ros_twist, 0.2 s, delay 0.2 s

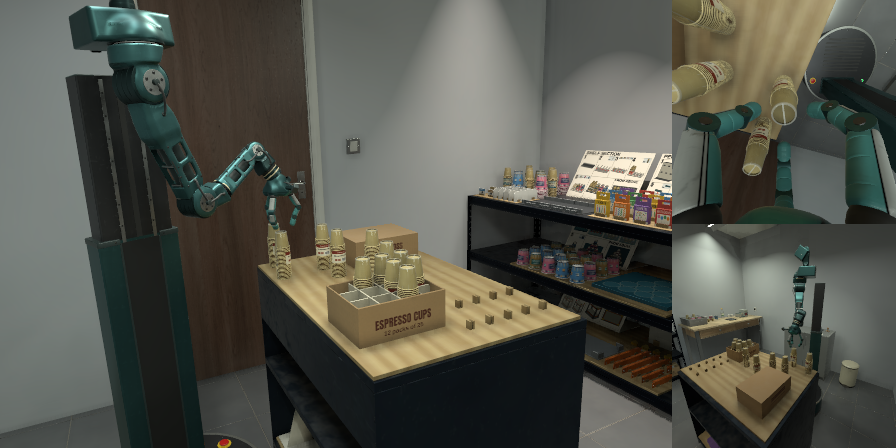R 46 420 205, 0 0 -100, -51 -86 0, 62, tips 0 -39 153, 34 20 152, -34 19 153. Base. Camera 1293 -519 534, -70 68 -22, 70 71 -5

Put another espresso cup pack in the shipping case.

twist: {linear: {x: -0.004, y: 0.002, z: -0.068}, angular: {x: 0.04, y: 0.01, z: 0.05}}
gripper: {position: 0.057}
thumb: {thumb_x: 0.000, thumb_y: 0.015, thumb_z: -0.002}
index: {index_x: -0.016, index_y: -0.010, index_z: -0.002}
middle: {middle_x: 0.024, middle_y: -0.012, middle_z: -0.007}
cmd_vel: {linear: {x: 0.000, y: 0.000}, angular: {z: 0.00}}
